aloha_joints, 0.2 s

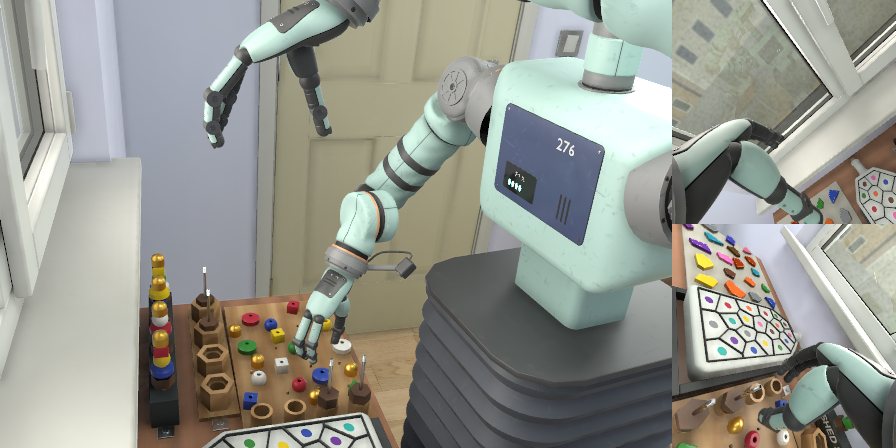R joints 19 31 -43 132 47 -104 66, 343 -79 136, 0 0 -100, 89 46 0, 44, tips 13 11 104, 20 68 105, 5 68 105. L joints 124 57 -83 100 121 -98 100, 482 84 530, 0 0 -100, -100 0 0, 81, tips 13 10 103, 18 -89 104, 3 -90 105. Torso joints 313. Base. Camera 637 590 705, -36 -82 -45, -93 37 8
[2.171, 0.999, -1.452, 1.742, 2.120, -1.716, 1.753, 1.00, 0.013, 0.010, 0.103, 0.018, -0.089, 0.104, 0.003, -0.090, 0.105, 0.326, 0.535, -0.746, 2.308, 0.821, -1.808, 1.152, 0.54, 0.013, 0.011, 0.104, 0.020, 0.068, 0.105, 0.005, 0.068, 0.105, 0.313, 0.000, 0.000, 0.000]

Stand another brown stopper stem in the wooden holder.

[2.171, 0.998, -1.452, 1.741, 2.119, -1.716, 1.752, 1.00, 0.013, 0.010, 0.103, 0.018, -0.089, 0.104, 0.003, -0.090, 0.105, 0.329, 0.496, -0.774, 2.306, 0.810, -1.840, 1.174, 0.54, 0.013, 0.011, 0.104, 0.020, 0.068, 0.105, 0.005, 0.068, 0.105, 0.313, 0.000, 0.000, 0.000]
